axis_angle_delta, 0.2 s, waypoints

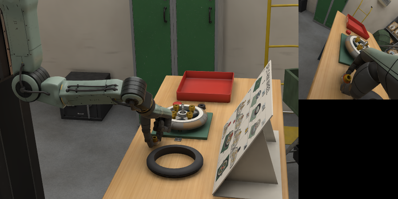R 398 187 21, 0 0 -100, 15 99 0, 16, tips 20 32 148, 20 79 150, 8 54 76, -14 52 67. Camera 1049 -1081 804, -42 81 -41, 89 45 -5

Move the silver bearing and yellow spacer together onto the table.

position: 0.0 0.0 0.0; gripper: 0.1; thumb: 0.0 0.2 0.0; index: 0.0 -0.2 -0.1; middle: 0.0 -0.1 0.1; ring: 0.1 -0.1 0.1
